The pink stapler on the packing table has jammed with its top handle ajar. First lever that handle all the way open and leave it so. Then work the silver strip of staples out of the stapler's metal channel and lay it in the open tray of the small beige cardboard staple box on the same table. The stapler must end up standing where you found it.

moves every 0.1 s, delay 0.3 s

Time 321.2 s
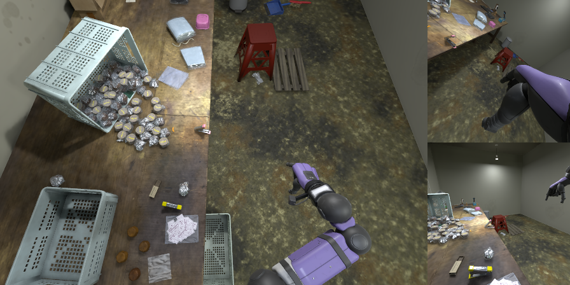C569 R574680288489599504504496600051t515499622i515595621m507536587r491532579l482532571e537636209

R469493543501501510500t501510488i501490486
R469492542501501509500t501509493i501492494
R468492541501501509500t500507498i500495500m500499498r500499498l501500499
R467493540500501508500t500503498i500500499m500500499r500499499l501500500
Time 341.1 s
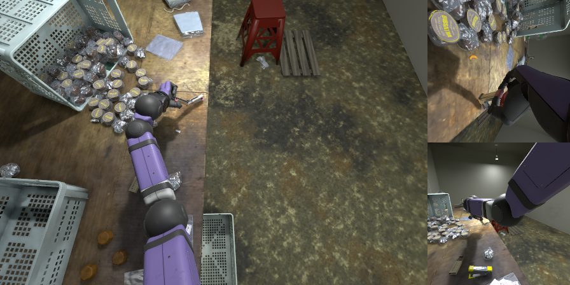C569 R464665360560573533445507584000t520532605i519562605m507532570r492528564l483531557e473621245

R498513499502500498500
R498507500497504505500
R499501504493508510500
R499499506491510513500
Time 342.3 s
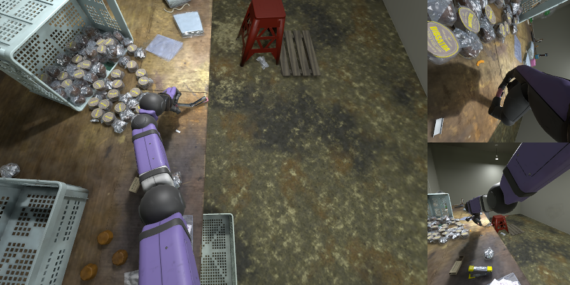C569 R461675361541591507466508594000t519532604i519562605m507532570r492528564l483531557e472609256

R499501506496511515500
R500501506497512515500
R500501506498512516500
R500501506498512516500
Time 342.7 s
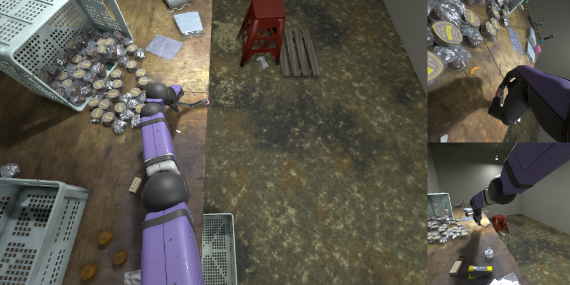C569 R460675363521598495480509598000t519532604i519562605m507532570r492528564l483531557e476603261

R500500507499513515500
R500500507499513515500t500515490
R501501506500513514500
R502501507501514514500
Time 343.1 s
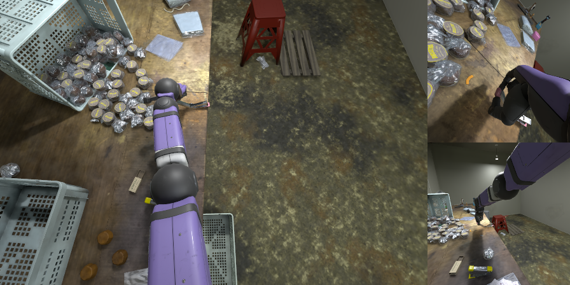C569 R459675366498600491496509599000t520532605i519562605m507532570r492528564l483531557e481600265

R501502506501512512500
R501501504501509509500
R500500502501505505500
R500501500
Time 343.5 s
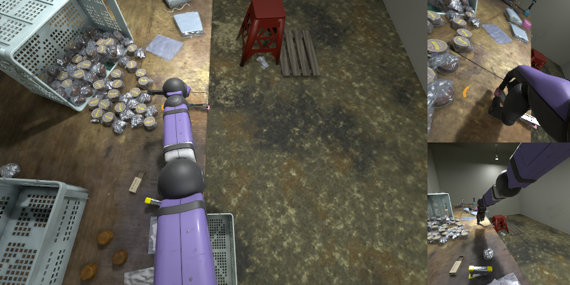C569 R459675369477597494513510599000t519532604i519562605m507532570r492528564l483531557e485598266

hold
hold
hold
Rt500508496i501491496r500500499
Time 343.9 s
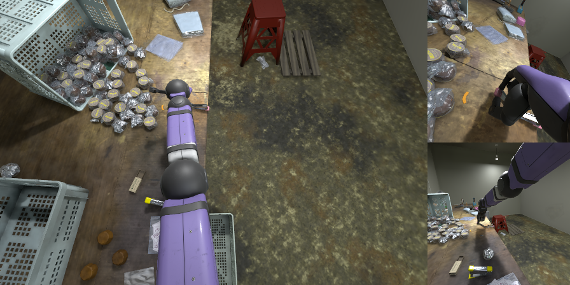C569 R458675370473596495517509598000t519532604i519562605m507532570r492528564l483531557e485599266

Rt499500500i499500500r500501500l500501500
Rt500498500i500501500r499500500l499500500
Rt500497500i500502500r500499500l500499500
Rt500496501i500503500r500499500l501500500
Rt499493499i499507500m500500504r500500503l501500502
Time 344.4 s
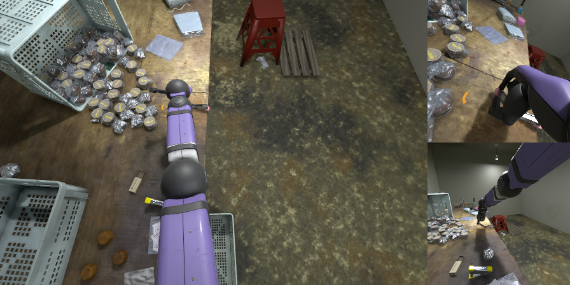C569 R458675370473596495517509598001t519532605i519563606m507532570r493529564l483531557e485599266

Rt499495499m500502510r500501506l500501508
Rt499498499m500502511l500500506
Ri499501500m499503510r499502508l500501509
Rm499502507l500501505
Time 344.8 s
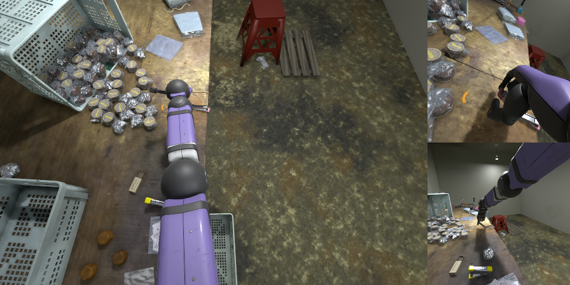C569 R459675370473596495517509598010t518525605i518569606m507532573r492528566l483531558e486599266

R500498500r499502505l499502504
R501495500m500501503r500501503l500501502
R503492498r500501502l500501502
R504488494500501499500l500500503
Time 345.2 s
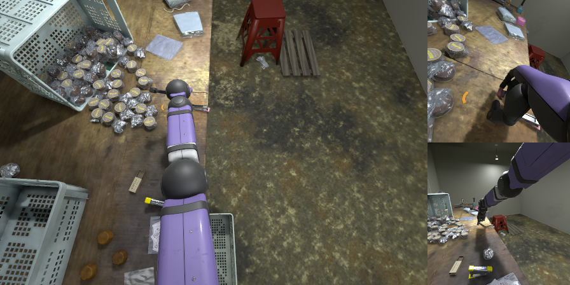C569 R459675370473596495517509598014t518525604i517571606m506535585r492530575l482532567e486600266

R505487486500503496500i500499499
R504489475499504493500l500500501
R503493466499506491500l500500501
R501500458499507490500
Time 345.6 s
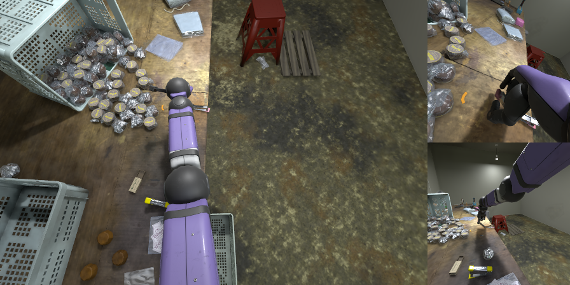C569 R460671368474596496518509598014t518525604i517571606m506536587r491531578l482533569e486609260

R499507453499507489500
R498515451498507487500
R498520453498508486500
R498519466498507488500
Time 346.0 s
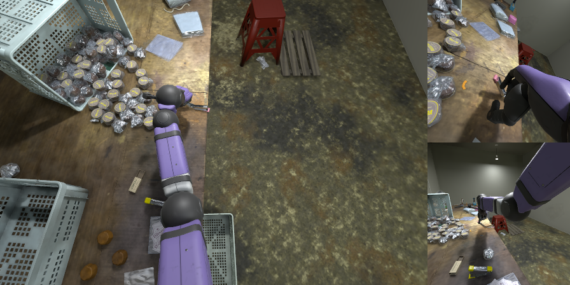C569 R462669353485599497528507596013t518525604i517570605m506536587r491531578l481532570e479622246

R499513482498506491500
R501506496
R500502500
hold
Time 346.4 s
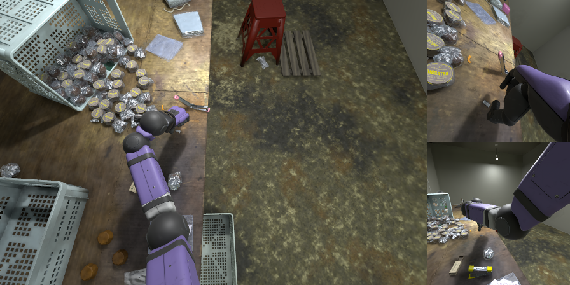C569 R461676337500600496538504592013t518525604i517570605m506536587r491531578l481532570e471625239

R500500500500500499500
hold
hold
hold
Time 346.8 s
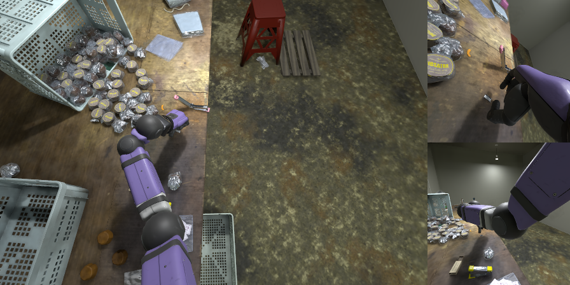C569 R462677336503600495540504592013t518525604i517570605m506536587r491531578l481532570e470624240

R500511501500502500500t500504500i500497500
R499522502499503500500t499503499i500498499l501500500
R499524501499503500500t500508497i501493497m500499497r500499497l501500498
R499518501t500500499i500499500m500501500r500499500l501500500
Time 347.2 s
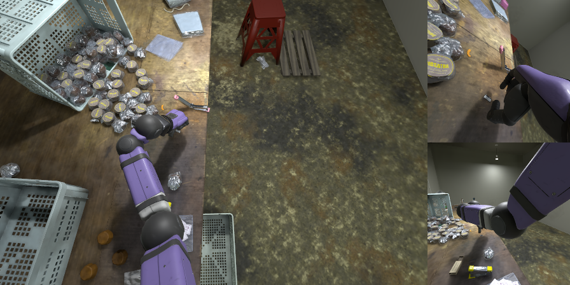C569 R461677336503600495540503592013t518525604i517570605m506536587r491531578l481532570e470624240

R500514501t501505499i501493498m500500498r500499498l501500499
R501511500t500498502i500501502m500501502r500500501l500500502
R500507500t500502500i500496499m500499500r500500499l500500501
R500504500t499498501i499503501m500500502r500501501l500500502
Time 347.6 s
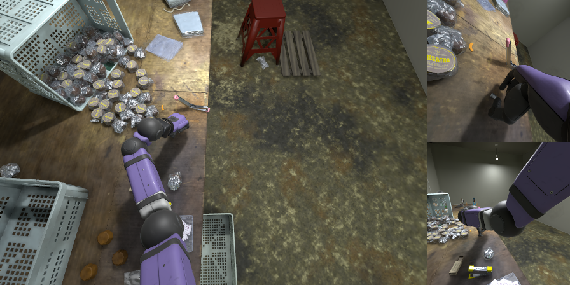C569 R461686337503600494543504590006t518530602i518566604m506536585r492531577l482532569e470623241

Ri499504502
Rt500498501i499506503m500501501
Ri498507504
hold
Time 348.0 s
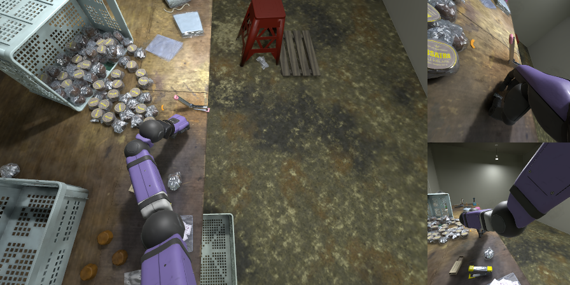C569 R461688337503600495543503590004t517530603i519562602m506536586r492531578l482532570e471624241

Rt500504500i499500503
R500502499t500505500i500498502
Rt500505500i500497501
Rt500504500i500496500
R500502497
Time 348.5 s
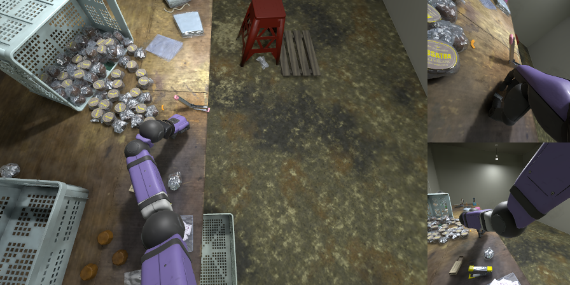C569 R461688337503600495543503590004t517531604i518563603m506536587r492532578l482532571e471624240

Rt500502500i500496500
Rt500502500i500496500
Rt500503500i500496500
Rt500500499i500499500
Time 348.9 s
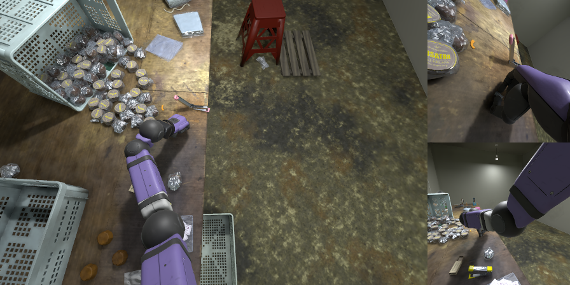C569 R461688337503600495543503590000t517535604i519559603m506536587r492532578l482532571e471624241

Rt501502497i501498498m500499497r500499496l501500498
Rm500498496l502499496
Rt501504498i501496498m500498496r500499496
Rm500498496r500499496l502499496
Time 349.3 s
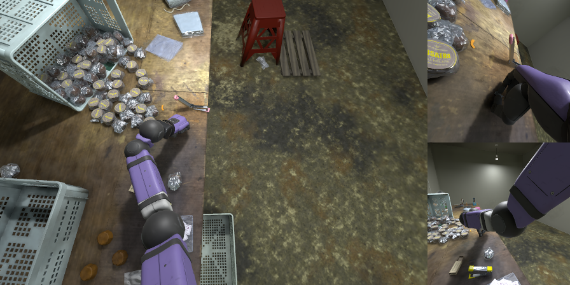C569 R461688337503600494543504590000t517536604i519556603m506536587r492532578l482532571e471624240

Rt500503499m500498496r500499496l501499496
Rm500499496r500499496l501499496
Rm500499496r500499496l501500497
R500499499m500499496r500499496
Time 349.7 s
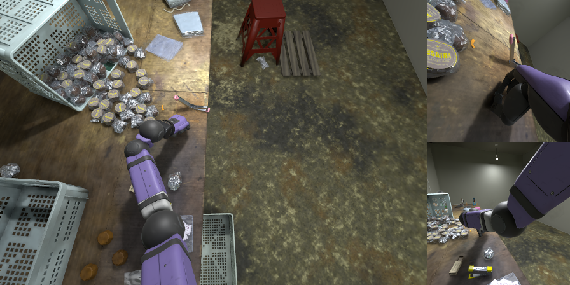C569 R461688337503600494543504590000t518538603i520556603m506534582r492530574l483531566e471624240

R499495498m500499496r500499496l501501498
R498490497
R496486496500498500500m500500497r500500496l500501499
R494485493501492499500
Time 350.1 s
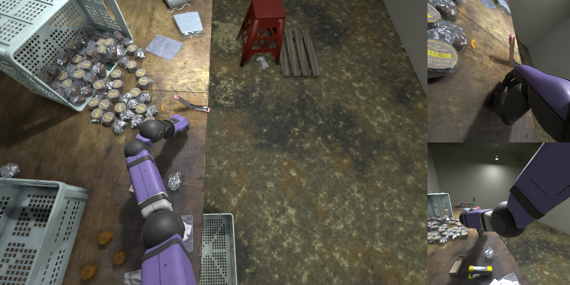C569 R461688337503600494543504590000t518538604i520556603m506532576r492529570l483530561e470624240

R491486488501485499500
R489488484500481498500
R487489482500480498500
R485489481500480498500
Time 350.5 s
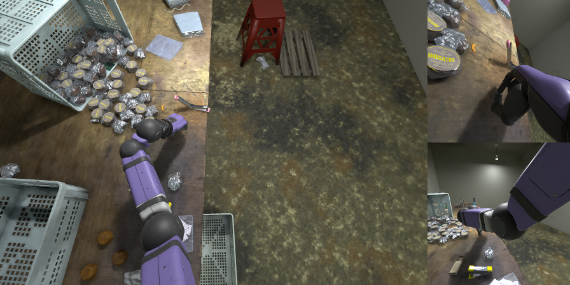C569 R459682334504600495536503593000t518538604i520555603m507532573r492529567l483531559e471627236

R484491478500481498500
R482493477501481498500
R481494475501480498500
R482495474500480498500
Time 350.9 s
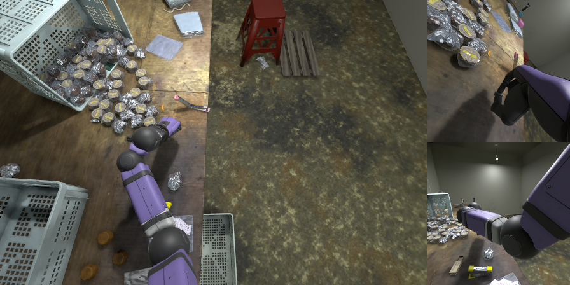C569 R454677327509600497509502600000t518538604i520555603m507532573r492529567l483531559e474633227

R481496474500480499500
R480497474500481499500
R481499472500481498500
R480499474500480498500
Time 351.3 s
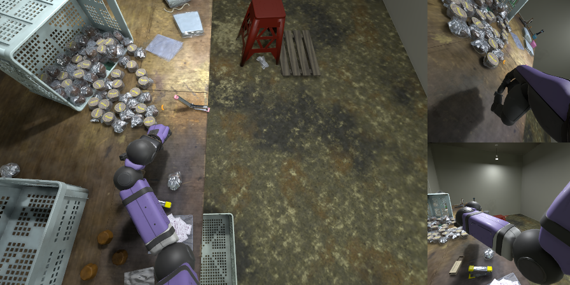C569 R446675316512599502480501598000t518538604i520555603m507532573r492529567l483531559e478639218

R482500475500480499500
R483501475500481499500
R484501476500481499500
R484501479500482499500
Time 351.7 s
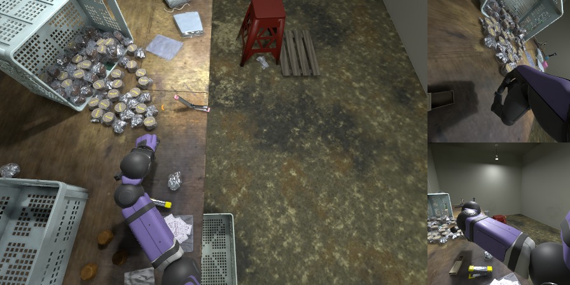C569 R438674306514599506453501588000t518538604i520555603m507532573r492529567l483531559e483642209

R487502482500483499500
R489503484500483499500
R490504487500483499500
R492505489500483499500
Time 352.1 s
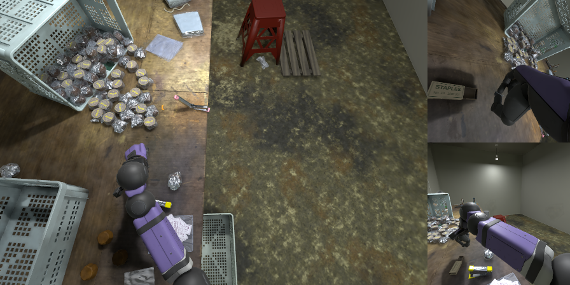C569 R432675296515598510431503573000t518538604i520555603m507532573r492529567l483531559e488644204

R493506491500482499500
R495505494499483500500
R497504497499487500500
R499503499499492500500
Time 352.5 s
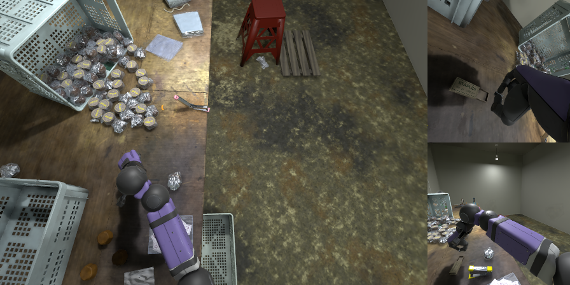C569 R428676291514598515416504553000t518538604i520555603m507532573r492529567l483531559e490644207

hold
hold
hold
hold
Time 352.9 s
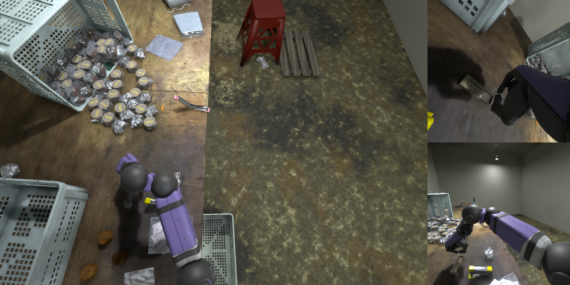C569 R427678289513598517408505539000t518538604i520555603m507532573r492529567l483531559e489643212

hold
R501507499
R501513497
R501515496500499500500
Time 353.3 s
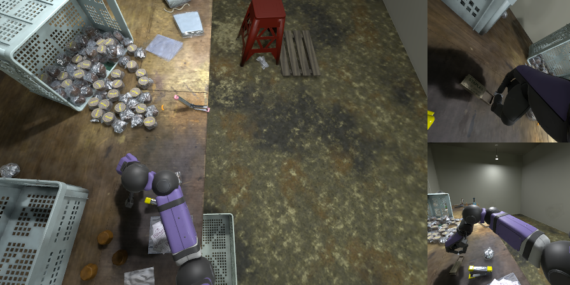C569 R427678290513598517408505539000t518538604i520555603m507532573r492529567l483531559e489642212

R500512498
R500509500
R500508499
R500506499
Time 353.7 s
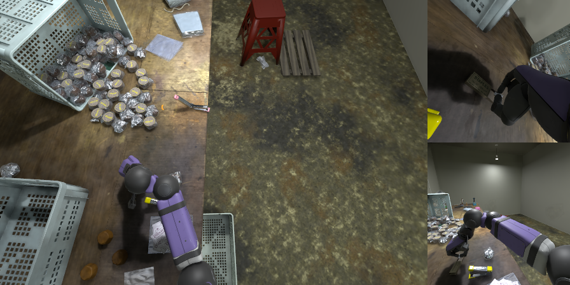C569 R427683289512598517408505538000t518538604i520555603m507532573r492529567l483531559e490644209

R500504500
hold
R500500500
hold
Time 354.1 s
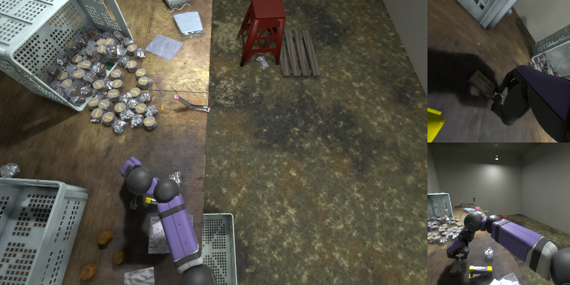C569 R427685289512598517408505538000t518538604i520555603m507532573r492529567l483531559e491644207

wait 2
R500499500t500501499i500498499
R500498500t499500500i500501500r500499500l501500500
R500495500t500498500r500500499l499500500
R500493500t500497500i500503501r500501500l500500501
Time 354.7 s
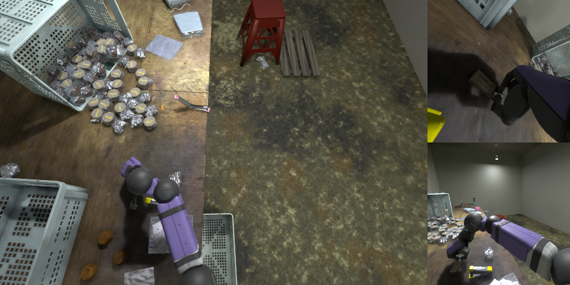C569 R427685289512598517408505538000t518538604i520555603m507532573r492529567l483531559e491644207

R500489500t500492500i499509502m500501504r500500503l500500502
R500485500t499489500i498515502m500502508r499501507l500501507
R500475501t499491500i498512501m500502510r499501507l500501505
R500467501t499494500m500503508r499502506l500501505
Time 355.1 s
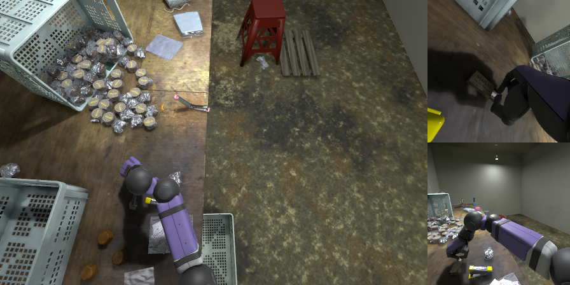C569 R427683289512598517408505538000t518535604i520558603m507532573r492529567l482531559e490644208

R500469502t500497500i499502500m500502506r500501503
R500478501r500501503l500501505
R500489499
Rl500500504
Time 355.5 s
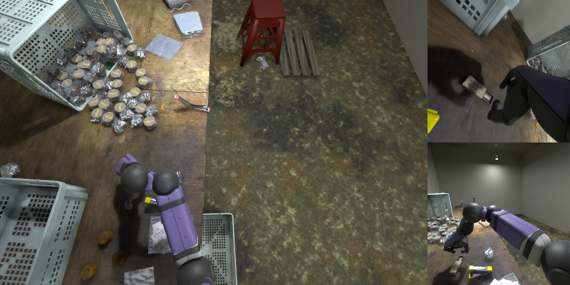C569 R427672289512598518408504538013t517525604i518571605m507535584r491530575l482532566e488641217

R500500500r500500501l500500502
hold
R500500501
hold
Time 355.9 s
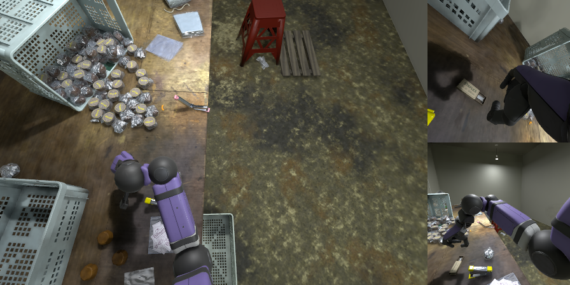C569 R427668288512598517408505538015t517524604i517571605m507536586r491531578l482532570e487639221

hold
hold
hold
hold
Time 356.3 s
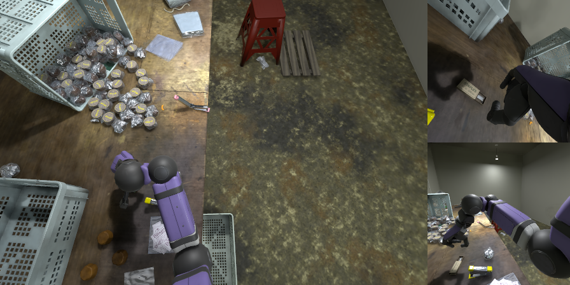C569 R427668289512598517408505538015t517524604i517571605m507536586r491531579l482532570e487639221

hold
hold
hold
hold
